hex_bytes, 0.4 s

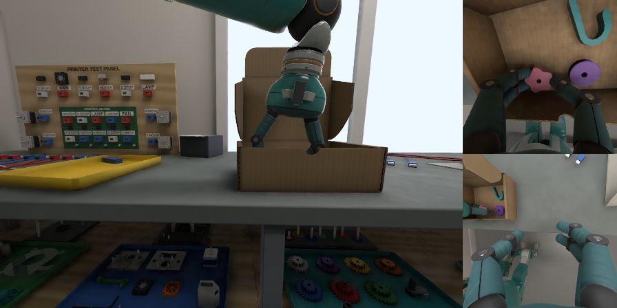R 365 -95 227, -18 92 34, 98 18 3, 53, tips 0 -36 146, 12 35 147, -12 34 146. L 86 65 300, -14 99 6, 96 15 -22, 28, tips 0 23 145, 12 -21 146, -12 -24 146. Base. Head 2 8. Camera 897, 0 14 99, 100 0 0

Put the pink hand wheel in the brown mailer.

80080080080080080093C800800800800800800800800800800804813800800800C9C80089282A800798819800771823800800800800800
